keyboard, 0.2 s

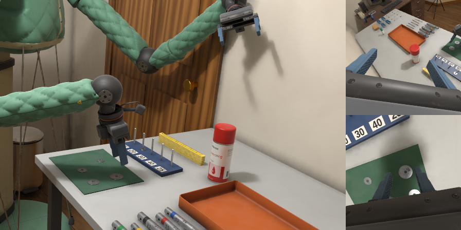R -101 503 1136, 23 96 13, 50 0 -87, 49. L 238 150 1405, 4 51 -86, -90 39 18, 110. Camera 570, 3 30 95, 99 -11 0

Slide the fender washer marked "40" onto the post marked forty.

R> f2 s1
